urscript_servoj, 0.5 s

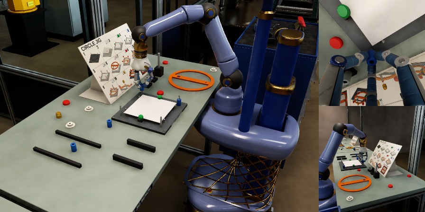R joints 7 22 51 94 -18 73 20, 439 232 73, 0 0 -100, 90 44 0, 15, tips 0 -16 146, 13 7 146, -13 7 147. Torso joints 377. Base. Camera -190 1340 747, 37 -76 -53, -90 -44 0
servoj([0.1297, 0.3906, 0.8829, 1.6374, -0.3123, 1.2671, 0.3531])
rq_move(229)
set_thumb([0.000, -0.016, 0.146])
set_index([0.013, 0.007, 0.146])
set_middle([-0.013, 0.007, 0.147])
set_torso([0.377])
set_base([0.000, 0.000, 0.0000])

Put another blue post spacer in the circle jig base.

servoj([0.1334, 0.4292, 0.8879, 1.7035, -0.3542, 1.1831, 0.3882])
rq_move(254)
set_thumb([0.000, -0.008, 0.142])
set_index([0.002, 0.001, 0.141])
set_middle([-0.003, 0.001, 0.141])
